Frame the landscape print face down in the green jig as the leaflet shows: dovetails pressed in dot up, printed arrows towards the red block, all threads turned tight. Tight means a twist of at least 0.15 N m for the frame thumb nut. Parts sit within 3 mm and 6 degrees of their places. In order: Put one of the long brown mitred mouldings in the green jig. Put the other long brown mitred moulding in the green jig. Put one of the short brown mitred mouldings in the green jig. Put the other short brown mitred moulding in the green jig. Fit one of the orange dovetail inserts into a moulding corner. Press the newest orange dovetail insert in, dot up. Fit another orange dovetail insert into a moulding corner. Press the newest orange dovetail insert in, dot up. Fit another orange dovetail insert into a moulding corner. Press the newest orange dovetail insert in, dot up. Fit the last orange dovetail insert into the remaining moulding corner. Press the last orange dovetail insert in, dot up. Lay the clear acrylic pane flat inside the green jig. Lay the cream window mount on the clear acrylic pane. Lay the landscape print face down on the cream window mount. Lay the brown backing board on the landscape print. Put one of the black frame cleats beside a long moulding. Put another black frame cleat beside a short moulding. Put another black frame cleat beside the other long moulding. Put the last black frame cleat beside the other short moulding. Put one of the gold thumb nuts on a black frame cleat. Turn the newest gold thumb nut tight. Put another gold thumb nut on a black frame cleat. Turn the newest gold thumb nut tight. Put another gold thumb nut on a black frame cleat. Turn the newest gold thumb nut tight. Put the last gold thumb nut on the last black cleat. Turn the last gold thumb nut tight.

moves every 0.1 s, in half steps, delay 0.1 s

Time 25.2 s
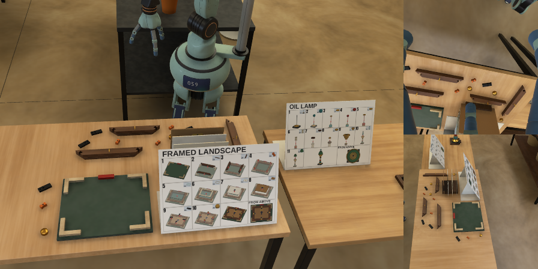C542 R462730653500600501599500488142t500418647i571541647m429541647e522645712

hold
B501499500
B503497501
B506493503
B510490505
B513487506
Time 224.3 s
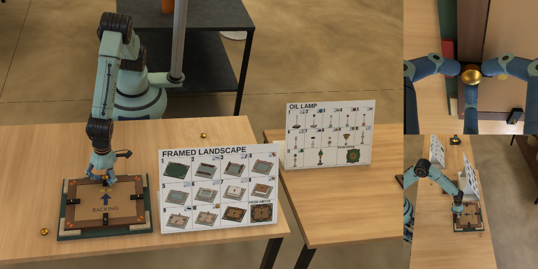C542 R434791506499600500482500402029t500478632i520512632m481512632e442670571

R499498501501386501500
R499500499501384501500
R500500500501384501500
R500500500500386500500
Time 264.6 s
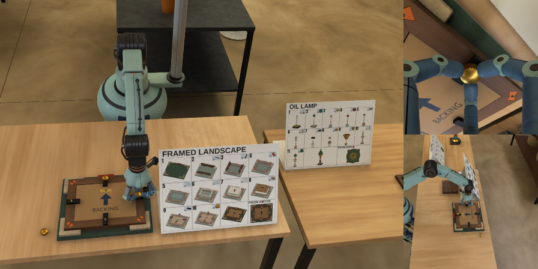C542 R467791487500600500527500404019t500482631i515508632m485509631e456683561

R501498499500594500500t500503499i496498498m503497498
R501498499500576500500t500501500i500499500m501500500
R500500500500536500500t500498500i502501500m499501500
R500500500500484500500t500496500i503502500m497502500
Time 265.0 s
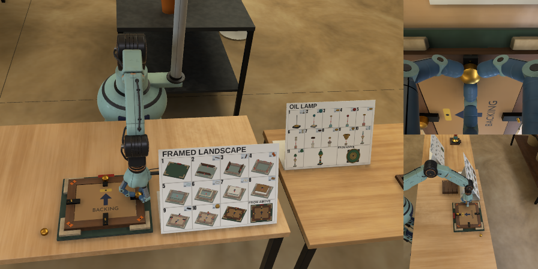C542 R467791487500600501459501409020t500482632i516508632m484509632e456683561

R500500500500442500500t500497499m498501499
R500500500500416500500
R500500500500402500500t500499500i501501500m499501500
R500500500500398500500m498501501
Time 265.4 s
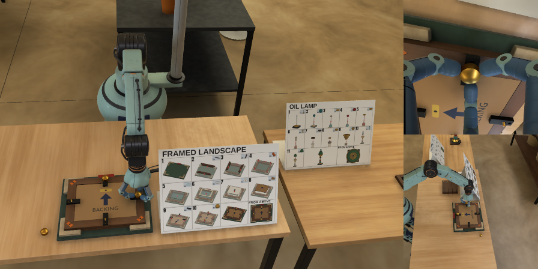C542 R467791487500600501492500400026t500478632i518510632m482510631e456683561

R500500500500398500500
R500500500500398500500t500500501i501501501
R500500500500400500500
R500500500500400500500
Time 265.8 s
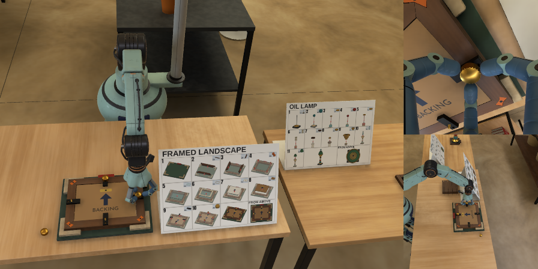C542 R467791487500600501564500423028t500477632i519511632m481511632e456683561

R500500500499400501500
R500500500499398501500
R501500501500398500500
R500500500500400500500
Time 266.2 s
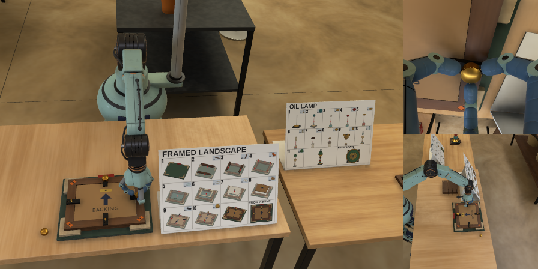C542 R467791487500600500599500490029t500478633i520511633m481511632e456683561

R500500500500398500500
R500500500500398500500
R500500500500408500500t500505500i495497500m504498500
R500500500500426500500
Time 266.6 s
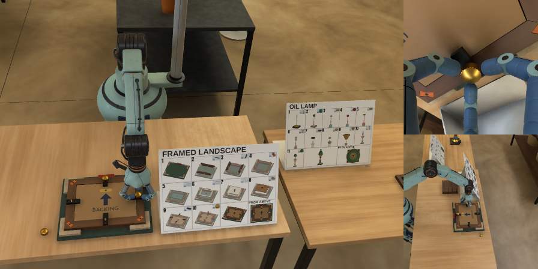C542 R467791487500600501579500562029t500478633i520511633m481511632e456683561

R500500500500452500500m504498500
R500500500499480501500t500501498i496498497m503498498
Rt500506496i491494493m508495494
R500500500500500500500t500507495i490493492m509495493
